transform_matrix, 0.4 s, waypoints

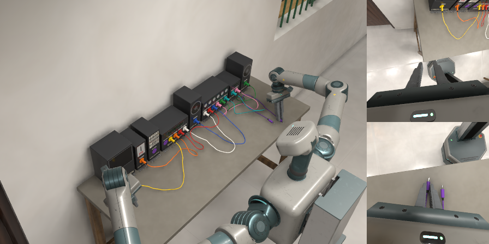R 451 -631 15, -33 10 -94, 30 96 0, 10. L 439 472 311, 10 -25 -96, 0 -97 25, 34. Base. Camera -278 1000 1580, 48 -54 -69, -73 -68 2
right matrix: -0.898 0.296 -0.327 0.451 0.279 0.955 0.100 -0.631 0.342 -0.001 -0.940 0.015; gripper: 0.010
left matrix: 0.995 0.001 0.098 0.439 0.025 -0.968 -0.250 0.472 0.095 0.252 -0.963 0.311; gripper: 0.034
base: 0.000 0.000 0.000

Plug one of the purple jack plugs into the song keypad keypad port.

right matrix: -0.921 0.199 -0.334 0.449 0.186 0.980 0.071 -0.630 0.342 0.003 -0.940 0.058; gripper: 0.000
left matrix: 0.995 0.001 0.098 0.440 0.025 -0.968 -0.250 0.472 0.095 0.252 -0.963 0.311
